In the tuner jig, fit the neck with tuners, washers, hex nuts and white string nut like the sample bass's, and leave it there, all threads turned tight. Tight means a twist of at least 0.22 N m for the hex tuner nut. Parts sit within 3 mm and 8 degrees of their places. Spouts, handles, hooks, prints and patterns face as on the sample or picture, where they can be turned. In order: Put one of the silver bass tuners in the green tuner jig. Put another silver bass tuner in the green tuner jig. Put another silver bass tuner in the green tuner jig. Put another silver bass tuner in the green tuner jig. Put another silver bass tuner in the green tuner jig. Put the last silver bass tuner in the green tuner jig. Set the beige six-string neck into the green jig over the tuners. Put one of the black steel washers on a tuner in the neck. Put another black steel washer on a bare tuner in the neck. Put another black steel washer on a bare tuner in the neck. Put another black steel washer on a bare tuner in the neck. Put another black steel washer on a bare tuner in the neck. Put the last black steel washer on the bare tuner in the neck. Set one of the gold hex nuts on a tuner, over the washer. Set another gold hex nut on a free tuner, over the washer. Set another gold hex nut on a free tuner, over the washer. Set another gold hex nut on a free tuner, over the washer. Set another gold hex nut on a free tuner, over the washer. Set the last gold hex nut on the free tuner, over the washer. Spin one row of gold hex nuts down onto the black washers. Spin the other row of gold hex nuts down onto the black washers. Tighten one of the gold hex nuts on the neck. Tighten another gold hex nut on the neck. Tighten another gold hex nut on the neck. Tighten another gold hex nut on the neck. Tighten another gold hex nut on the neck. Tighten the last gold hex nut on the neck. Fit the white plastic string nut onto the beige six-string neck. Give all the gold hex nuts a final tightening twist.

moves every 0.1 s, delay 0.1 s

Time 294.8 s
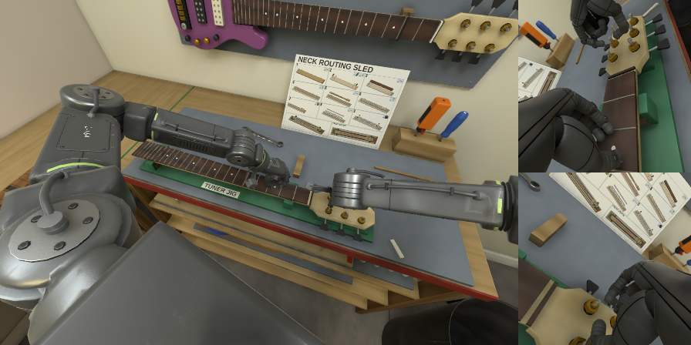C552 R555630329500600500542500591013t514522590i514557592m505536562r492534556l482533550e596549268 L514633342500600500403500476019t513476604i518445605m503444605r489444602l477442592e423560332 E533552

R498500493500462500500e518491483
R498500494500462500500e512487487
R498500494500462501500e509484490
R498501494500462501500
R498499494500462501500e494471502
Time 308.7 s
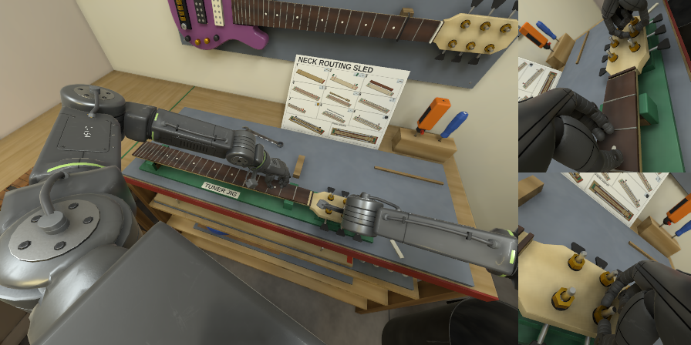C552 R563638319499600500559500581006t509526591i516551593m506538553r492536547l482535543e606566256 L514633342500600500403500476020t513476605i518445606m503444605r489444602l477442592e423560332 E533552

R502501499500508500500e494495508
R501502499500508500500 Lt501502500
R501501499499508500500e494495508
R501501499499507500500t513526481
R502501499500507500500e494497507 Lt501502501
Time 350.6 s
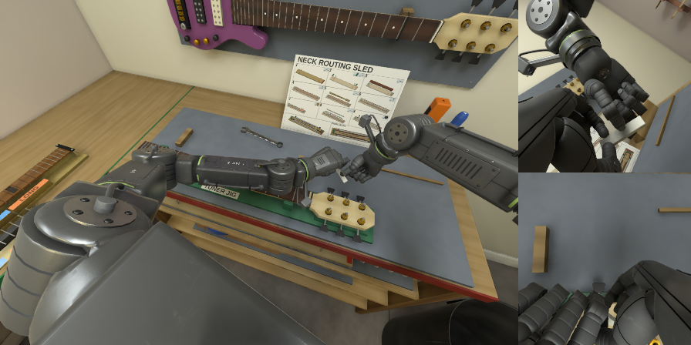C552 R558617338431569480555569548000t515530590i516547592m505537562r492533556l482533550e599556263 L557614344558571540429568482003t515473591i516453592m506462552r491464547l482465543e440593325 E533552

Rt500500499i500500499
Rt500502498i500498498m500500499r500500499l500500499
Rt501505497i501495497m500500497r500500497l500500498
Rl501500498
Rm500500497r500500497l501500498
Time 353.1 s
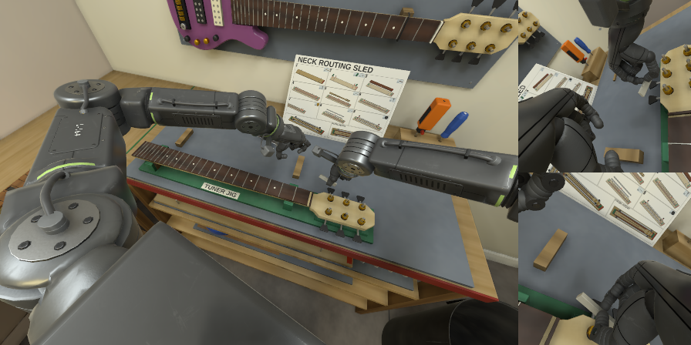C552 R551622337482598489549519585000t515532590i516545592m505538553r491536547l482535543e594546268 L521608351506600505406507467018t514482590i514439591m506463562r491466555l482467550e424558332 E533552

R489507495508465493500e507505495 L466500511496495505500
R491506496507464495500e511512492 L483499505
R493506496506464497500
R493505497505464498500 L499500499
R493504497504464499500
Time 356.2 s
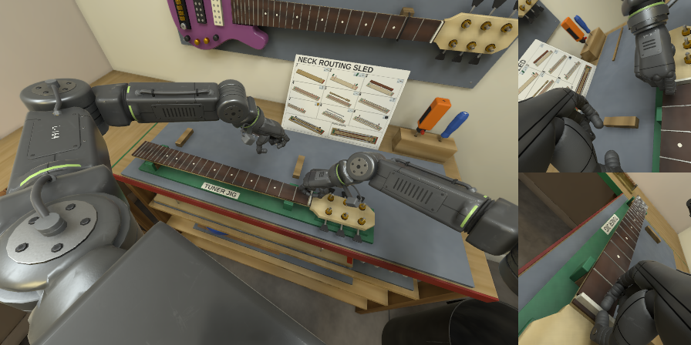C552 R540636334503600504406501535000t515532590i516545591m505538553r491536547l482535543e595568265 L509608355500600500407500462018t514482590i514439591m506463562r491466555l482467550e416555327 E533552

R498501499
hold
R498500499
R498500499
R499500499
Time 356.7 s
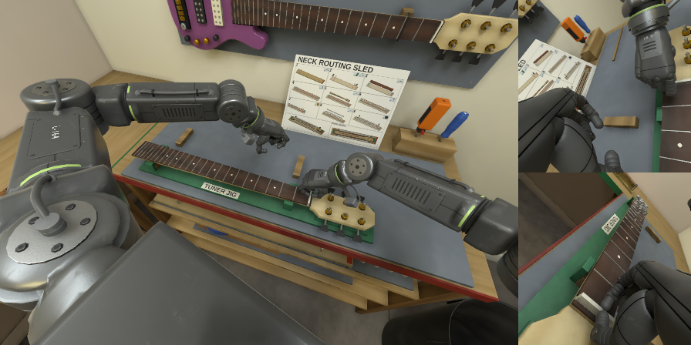C552 R539636334503600504406501535000t515531590i516545591m505538553r491536547l482535543e595568265 L509608355500600500407500462018t514482590i514439591m506463562r491466555l482467550e416556327 E533552

R500500498
hold
R501500498
hold
hold
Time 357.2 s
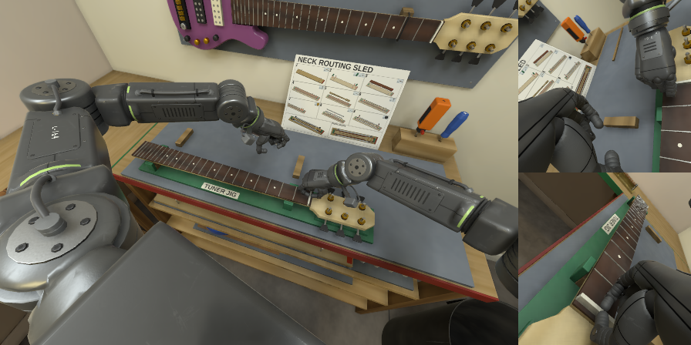C552 R539636334503600504406501535000t514531590i516545591m505538553r491536547l482535543e595568265 L509608355500600500407500462018t514482590i514439591m506463562r491466555l482467550e416556327 E533552

hold
hold
R500500498t501504499
R500501498t500501500i500498499
Rt500499500i500501500
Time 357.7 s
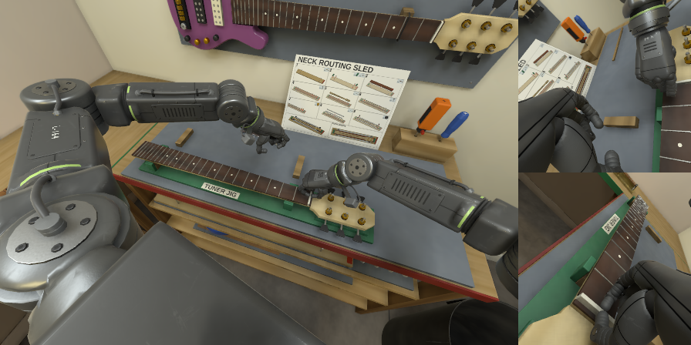C552 R540637334503600504406501535000t515531590i516545591m505538553r491536547l482535543e595568265 L509608355500600500407500462018t514482590i514439591m506463562r491466555l482467550e416556327 E533552

hold
Rt500498500i500502500
R500498499t500497500i500503500
R500490499t500494500i499506500m500500501r500500501l500500501
R500481499t500491501i499510500m500499504r500500503l500500502
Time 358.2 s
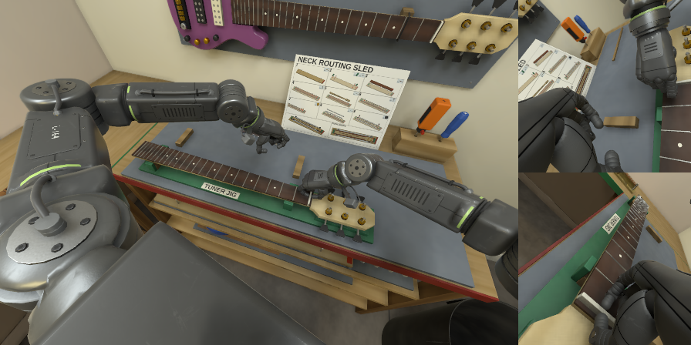C552 R539637334503600504406501535002t514528590i516548591m505538553r491536547l482535543e595568265 L509608355500600500407500462018t514482590i514439591m506463562r491466555l482467550e416555327 E533552

R501482498t500494501m500499506r500499503l500499502
Rt500497500i499505500m500499506r500499505l501498504
Rm500500505r500499504l500499503
Rr500499504
Rl500500501
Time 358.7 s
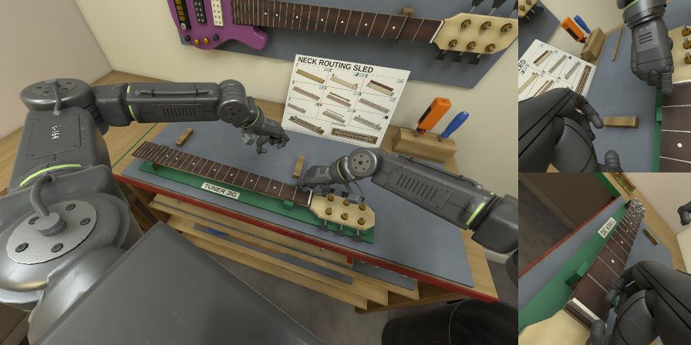C552 R540632334503600504406501535013t514521590i514557591m505536561r491534553l482533547e596566265 L509608355500600500407500462018t514482590i514439591m506463562r491466555l482467550e416556327 E533552

Rm500500501r500500502l501500501
R500499498500502500500t500505500i500495500l501499502
R500499498500506500500
R500499498501513500500i500495500
R500499498501521501500i500495500l500500501e505482500
R500499498501528501500t500501500i500495500
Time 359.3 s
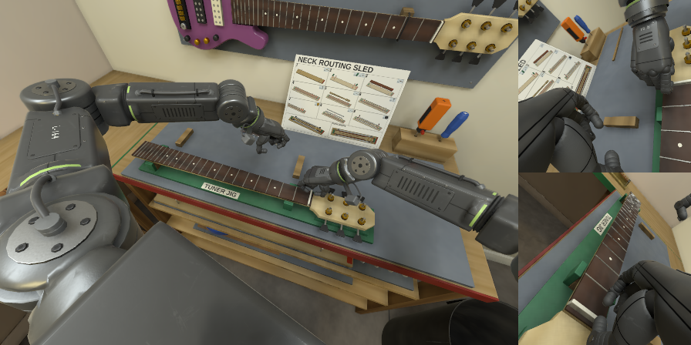C552 R540632334504600504410501543006t514526590i515552592m505536562r491534556l482532550e597565264 L509608355500600500407500462018t514482590i514439591m506463562r491466555l482467550e416556327 E533552

R500500497500532501500t500502500i500495500e500470505
R500500496500534502500t500502500i500495500e500480503
R500500496500535502500t500503500i501495500e502494499
R500499496500535502500t500504500i501495500
R500499497500536502500t500504500
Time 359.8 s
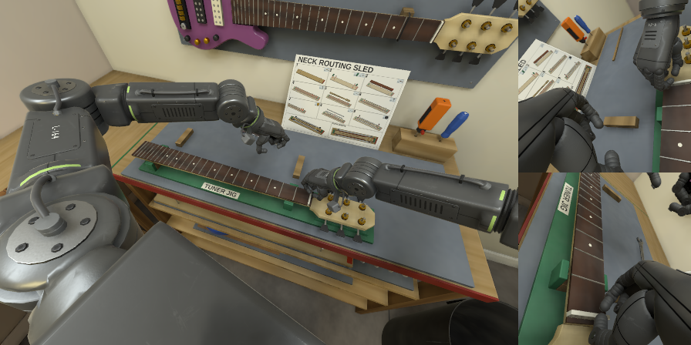C552 R540632333504600502438501578000t514529591i516545592m505536562r491534556l482532550e598556265 L509608355500600500407500462018t514482590i514439591m506463562r491466555l482467550e416556327 E533552

R500499498501536502500t500504500
R500499499501536502500t500504500
R500499499501536501500t500505499
R501500499501536501500t500502498i500497498e491517504
R501500498501536501500t501502498m500500498r500500498l501501498
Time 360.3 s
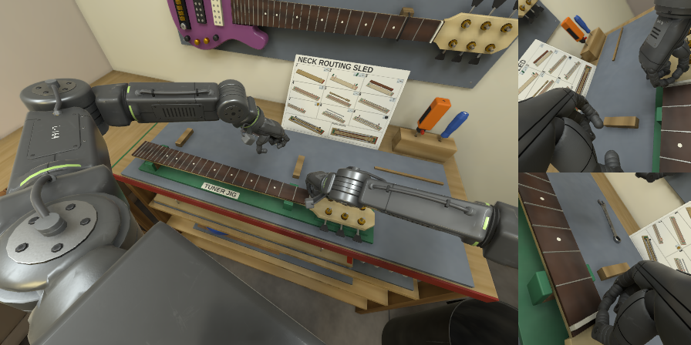C552 R540632333502600500483500599000t514534591i516543592m505537562r491534556l482532550e598564263 L509608355500600500407500462018t514482590i514439591m506463562r491466555l482467550e416556327 E533552

R501500497501536501500m500500497l501500498e485510510
R500500497500535501500r500500497l501500498e483507512
R500501497500534501500m500500497l500500498e481503514
R500502498500528501500r500500498
R500503498500518500500r500501498l500501499e487501509
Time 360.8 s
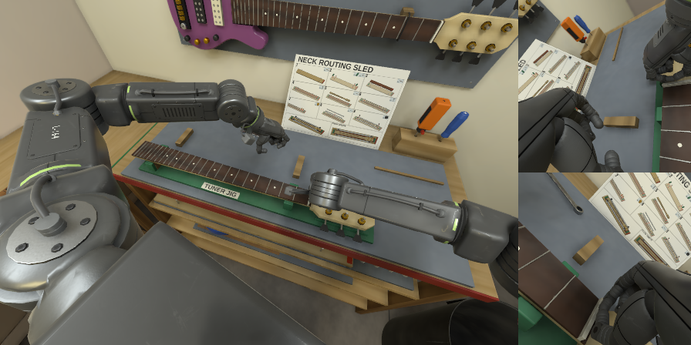C552 R540633332500600500532500595000t515533590i516542592m505537558r491534552l482533547e593568267 L509608355500600500407500462018t514482590i514439591m506463562r491466555l482467550e416555327 E533552

R500503498500509500500
hold
hold
Rt500502499
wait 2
R501501499
R501504499i501498498
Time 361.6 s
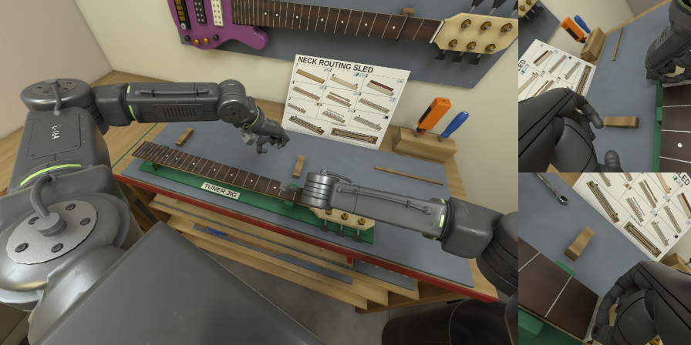C552 R540634332500600500543500590000t514533590i516542592m505537558r492535551l482534546e590568269 L510608355500600500407500462018t514482590i514439591m506463562r491466555l482467550e416556327 E533552

R502506499
R501508498
R501508498
R500509498t501506497i500495497
R500511498t503515491i503486491
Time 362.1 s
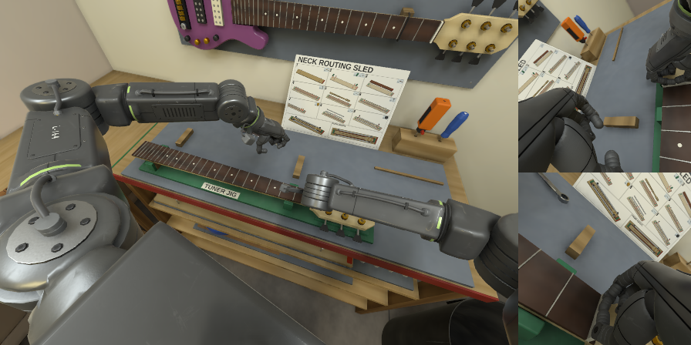C552 R540636333500600500543500590000t514533589i517542590m505537558r492535551l482534546e590569269 L510608355500600500407500462018t514482590i514439591m506463562r491466555l482467550e416556327 E533552

R501512498t505523484i505480483m500500498r500500499l500500499
R501513498t505524483i505479482r500500498l500500498
Rm500500497
R501514498r500501498l500501498
Rm500501498r500501498
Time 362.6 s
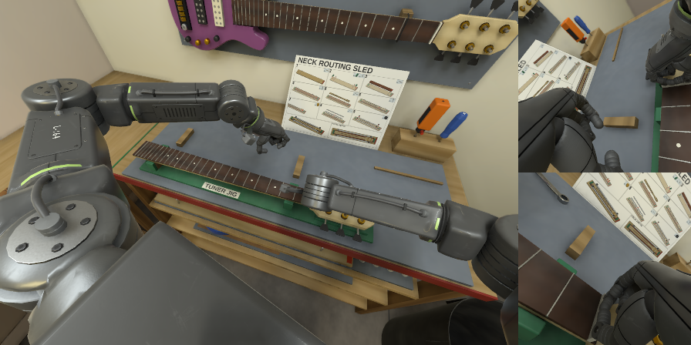C552 R540636334500600501543499590000t514534589i517542589m505537555r492535549l482534545e590570270 L510608355500600500407500462018t514482590i514439591m506463562r491466555l482467550e417556329 E533552

hold
Rm500501499
Rr500501499l500500499
Rm500500499
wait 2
R501502500499500500500t504521486i504481485m500500501l500500501
R501504499499498500500t502509495i501493495m500499504r500500502l501499502
R501502499499491500500t500494501i498509501m500498507r500497505l501499504
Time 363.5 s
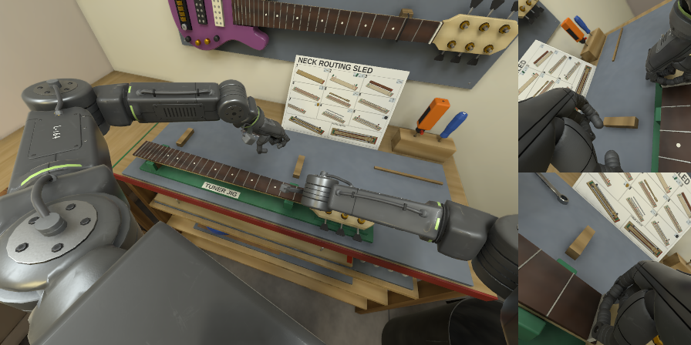C552 R540636334500600501543499590000t514534589i517542590m506538553r492536547l481535543e590570270 L510608356500600500407500462018t514482590i514439591m506463562r491466555l482467550e417556329 E533552

R500500498499482499500t500488503i498515502m500500505r500498507l501498506
R500498497499473499500t500487504m500500505
R499498497500468499500t500488504i498512503m500500504r500500504e515487492
R500500498500465499500t500491502i498508502l500500501
R500500499500463499500t500493501
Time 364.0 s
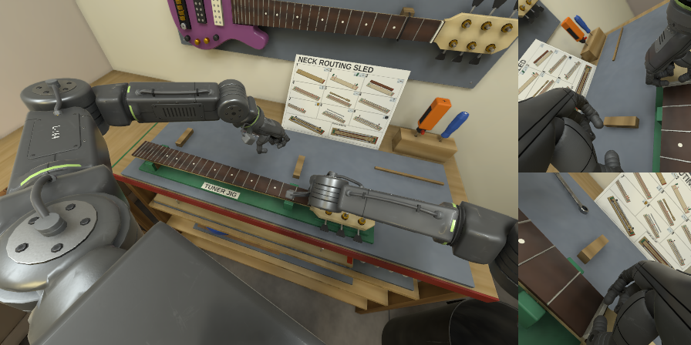C552 R540635333501600500520500598009t515524590i515556591m506536561r492534555l482532549e594567266 L510608355500600500407500462018t514482590i514439591m506463562r491466555l482467550e416556327 E533552

R500501499500463499500i500501500e511481495
R500501499500462499500t500503499i501496499m500500499r500500499
R500500499500463499500t500513496i502487495m500500498r500500497l500501498
R500500499500463500500t501521492i503481490m500500497l501500498e501485502
R500499500500463500500t502519492i503483491m500500497r500500498l501500498e501492500
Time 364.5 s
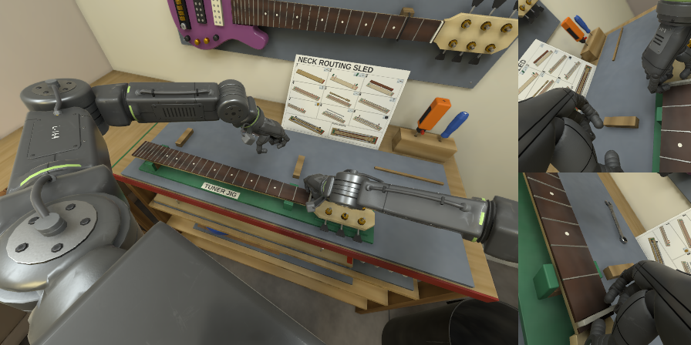C552 R540636333503600500468501595009t515524589i515554590m506536562r492534554l482533549e597560265 L509608355500600500407500462018t514482590i514439591m506463562r491466555l482467550e416556327 E533552

R500499500500463500500t499491504i498509505m500500502r500500502l500500502e501505498
R500498501501463499500t499487505m500500502r500500502l500500502e499514499
R500499500501463499500m500500503
R499499499501464499500r500500501l500500501
R499499498500466500500
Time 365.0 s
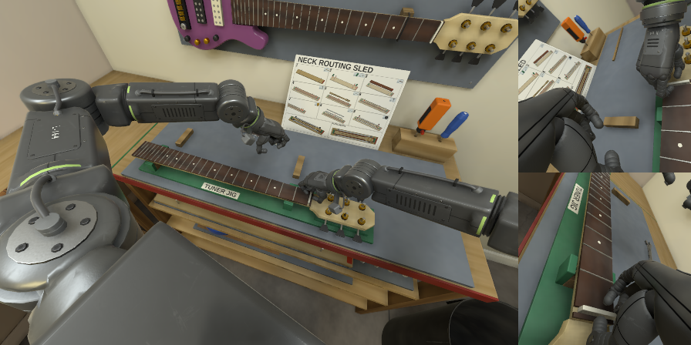C552 R540636334504600502425502567010t514524590i514555592m506536562r492534555l482533549e597561264 L509608355500600500407500462018t514482590i514439591m506463562r491466555l482467550e416556327 E533552

R499499498500472500500
R499499498500479500500
hold
hold
hold
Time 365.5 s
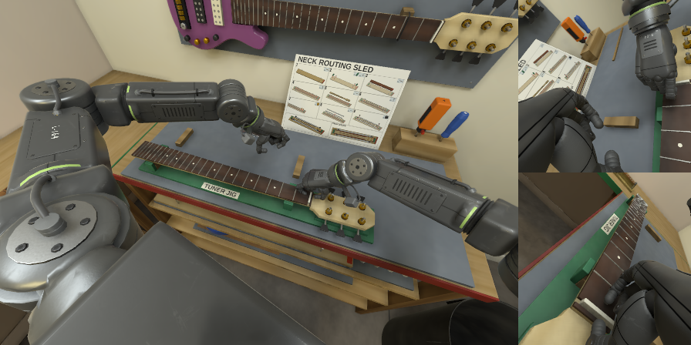C552 R539635333503600503406502535012t514522591i514556592m506536563r492534556l482533550e595568265 L509608355500600500407500462018t514482590i514439591m506463562r491466555l482467550e416555327 E533552

hold
hold
R500502499499499502500t500505500i500495500
R499503500498499504500
R499504500497499504500i501495500
R499504500i501495500
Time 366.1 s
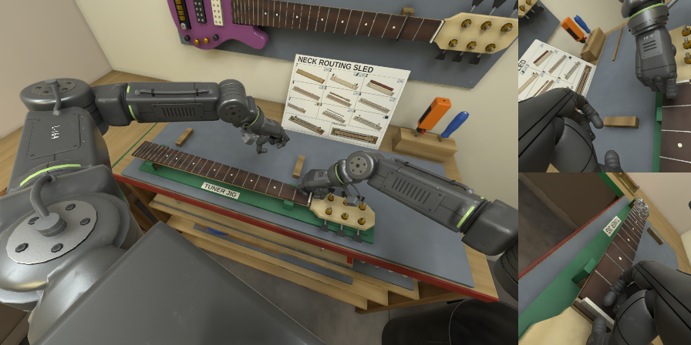C552 R539636334502600502406501534007t514525591i515553592m506536563r492534556l482533550e594570265 L509608355500600500407500462018t514482590i514439591m506463562r491466555l482467550e416555327 E533552

Rt500501500i501495500
R500502499t500502500i500495500
Rt500502500i500495500
Rt500504500i500495500
Rt500501499i500499499
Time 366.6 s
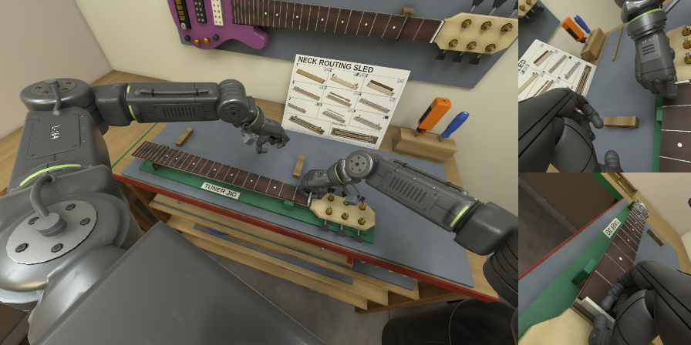C552 R539637334500600500406500533000t514528591i516545591m506536563r492534556l482533550e593571265 L509608355500600500407500462018t514482590i514439591m506463562r491466555l482467550e416555327 E533552

Rt501507496i501495496m500500498r500500499l500500499
Rt502512493i502490493m500500497r500500497l501500498
Rt502515491i503488492
Rm500500497l501500498
Rt502516491i503487492m500500497r500500498l500500498
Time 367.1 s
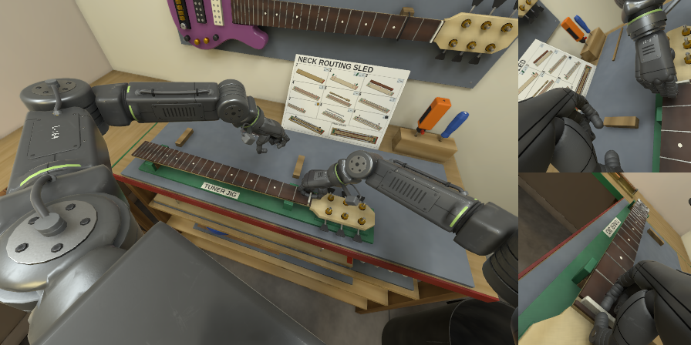C552 R539637334500600500406500533000t515530590i516543590m506536560r492534553l483533548e593571265 L509608355500600500407500462018t514482590i514439591m506463562r491466555l482467550e416555327 E533552

Rr500500498l500500498
Rt502516490m500500497r500500498l500500498
hold
Ri503487491m500500497r500500498l500501498
hold
Rm500501498r500500498l500501498
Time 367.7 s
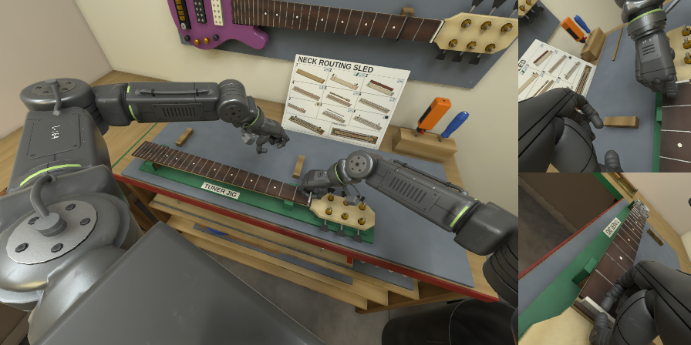C552 R539637334500600500406500533000t514530590i516543591m506536555r492534550l482533545e593571265 L509608355500600500407500462018t514482590i514439591m506463562r491466555l482467550e416555327 E533552

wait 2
Rr499501499l500501499
R500498499
R500496498
R500493498
R500488498r500501499
R500483498
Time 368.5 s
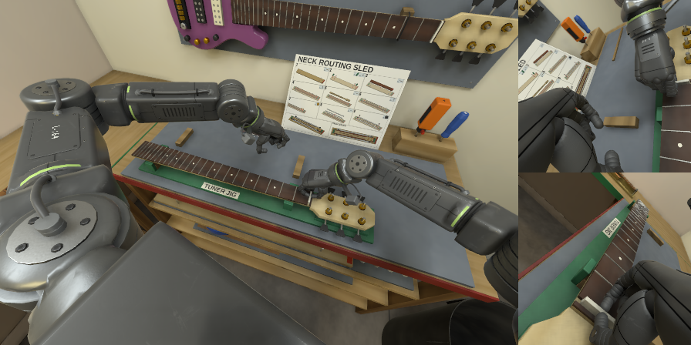C552 R539636334500600500406500533000t514530591i516543591m506537553r491535547l482535543e593571265 L509608355500600500407500462018t514482590i514439591m506463562r491466555l482467550e416555327 E533552

R500477497e504486501
R500473497e505483501
R500474497e505483500
R500479497
R500486497
